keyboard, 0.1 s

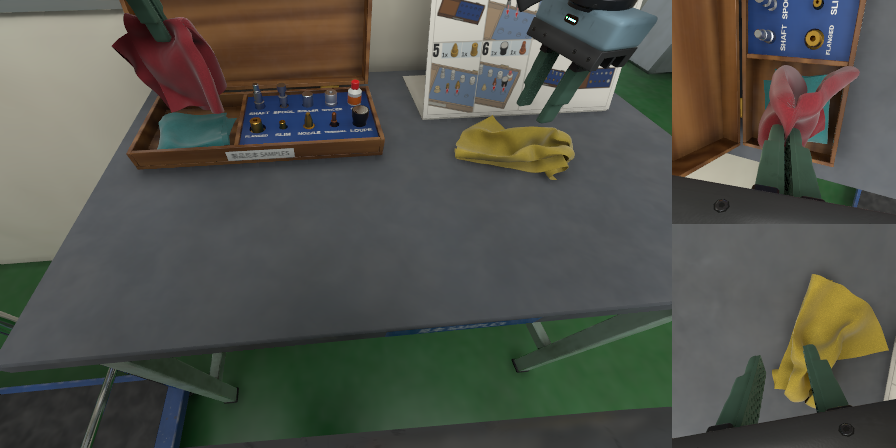R 291 222 382, 1 100 0, -24 1 97, 36. L -241 148 448, 1 95 32, -7 32 -95, 3. Base. Head -4 53. Camera 354, 0 80 60, 100 0 0

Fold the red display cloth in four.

L> a5 f1 w15 i1 q2
